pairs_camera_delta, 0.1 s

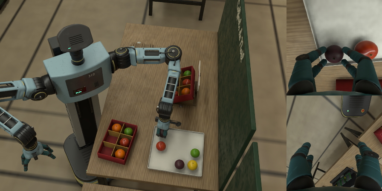R -485 297 1466, -1 61 79, 88 -36 29, 112, tips 19 -66 131, 19 66 131, -19 66 131, -19 -66 131. L 112 204 1791, -1 62 79, -29 75 -59, 37, tips 19 27 131, 19 -27 132, -19 -27 131, -19 27 131. Base. Camera 1581, 1 -62 -79

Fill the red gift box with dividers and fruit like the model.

R: position x=+0 y=+0 z=+0 index index_x=+0 index_y=+0 index_z=+0 middle middle_x=+0 middle_y=+0 middle_z=+0 | L: position x=+0 y=+0 z=+0 grip=-26 thumb thumb_x=+0 thumb_y=-11 thumb_z=+0 index index_x=+0 index_y=+9 index_z=+0 middle middle_x=+0 middle_y=+10 middle_z=+0 ring ring_x=+0 ring_y=-10 ring_z=+0 | base forward=+0 left=+0 turn_left=+0.0
